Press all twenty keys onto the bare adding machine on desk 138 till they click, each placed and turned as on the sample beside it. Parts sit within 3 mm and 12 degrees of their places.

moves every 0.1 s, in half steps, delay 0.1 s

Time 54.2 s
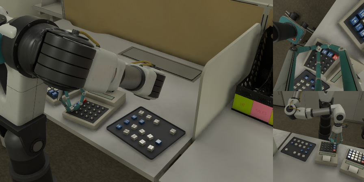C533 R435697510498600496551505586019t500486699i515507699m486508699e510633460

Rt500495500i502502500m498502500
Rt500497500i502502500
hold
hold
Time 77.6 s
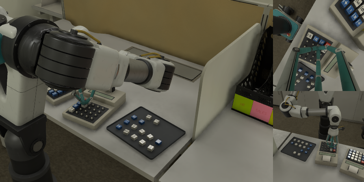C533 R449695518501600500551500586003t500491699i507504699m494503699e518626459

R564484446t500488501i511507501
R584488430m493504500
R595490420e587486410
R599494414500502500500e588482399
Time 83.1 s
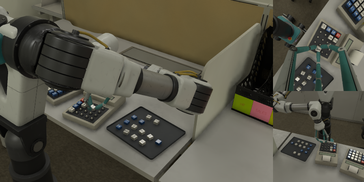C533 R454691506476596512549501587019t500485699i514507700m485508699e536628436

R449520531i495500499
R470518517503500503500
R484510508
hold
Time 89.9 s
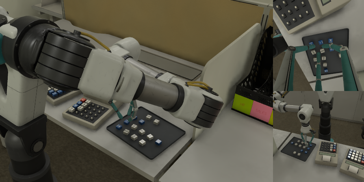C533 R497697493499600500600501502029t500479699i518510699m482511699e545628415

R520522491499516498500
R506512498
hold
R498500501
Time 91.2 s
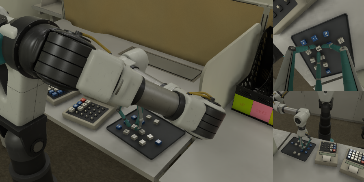C533 R501705492500600501600500492023t500482699i516509699m484509699e544631411

Rt500499500i497498500m499500500
Rt500503499i497498499m504497499
hold
Rt500504499i497498499
hold
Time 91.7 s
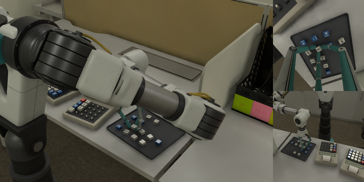C533 R501705492500600501600500492020t500484699i513507699m485509699e544631411

hold
R497492499
R494482500500496500500
R488470502501476502500
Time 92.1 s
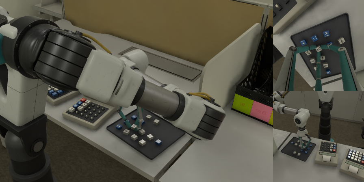C533 R500704492500600501600500492019t500484699i513507699m485509699e544631411

R480462505501452502500e515472512
R468458507503430503500e515466518
R459458510506416504500e514466523
R447462512506408506500e509472525
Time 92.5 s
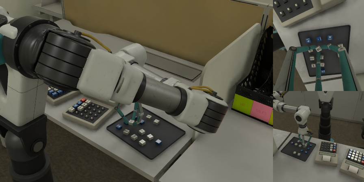C533 R496698493498600502596502528019t500484699i513507699m485509699e547626414

R443470512506404506500e505476528
R439474513508404506500e504478528
R439478513510404505500
R439480513512406504500
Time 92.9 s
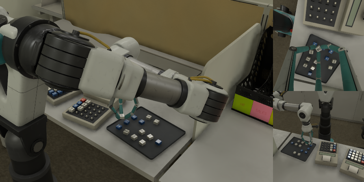C533 R486693495493600504565502576019t500484699i513507699m485509699e547622420

R439484513515406505500
R437488514517406505500
R437488514516406503500
R437490514518404502500e494484532
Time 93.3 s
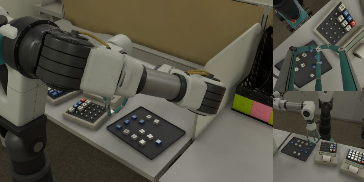C533 R475691498487599507514494599019t500484699i513507699m485509699e546620425

R437492514520406502500e494482532
R437496514522406501500
R437498514523406500500
R435500514523406500500
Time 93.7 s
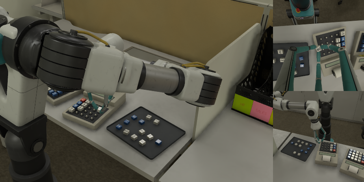C533 R464690501481598510458483589019t500484699i513507699m485509699e544618432

R436500516525408500500
R438504516527408497500
R438506516528408496500
R440510515528410496500e487486534
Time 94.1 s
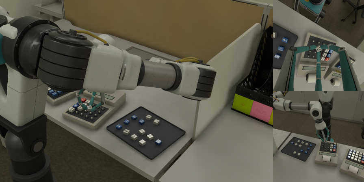C533 R453691504476596513418473550019t500484699i513507699m485509699e542617438

R441512512528414496500i497500499
R451514511524428496500
R461516509520444497500
R475516507512466498500
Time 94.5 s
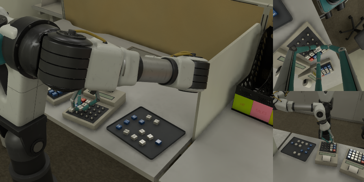C533 R444694506471595515405470505019t500484699i512508699m485509699e539615443

R486512503506484500500
R492506501i498498499m505497498
hold
hold
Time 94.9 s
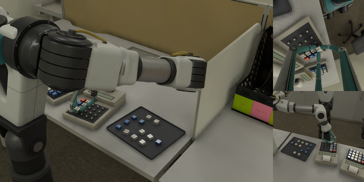C533 R442695507470594516405470497019t500484699i513508699m486509699e538616444

hold
R497502499503500501500
R497506499504500501500
R496510499504500501500
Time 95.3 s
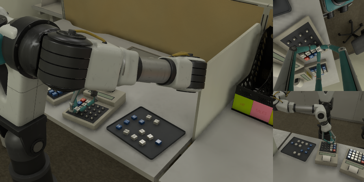C533 R442696507470594517405470497019t500484699i513508699m486509699e538617443

R496510501
R496508501
R496506501
hold
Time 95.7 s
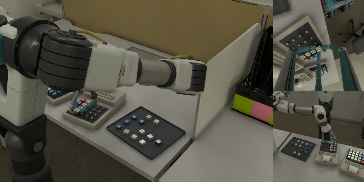C533 R442698507470594518405470496019t500484699i513508699m486509699e538618443

hold
hold
Rt500502499i498499499m503498499
Rt500501500i499500500m501499500
Rt500499500i501500500m499500500
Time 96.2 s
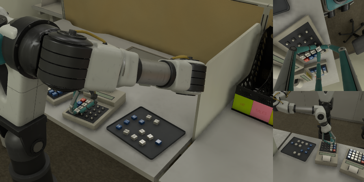C533 R442698507470594518405470496020t500484699i513508699m486509699e538618443

Rt500499500i501501500m499501500
Rt500498500i502501500m498501500
hold
hold
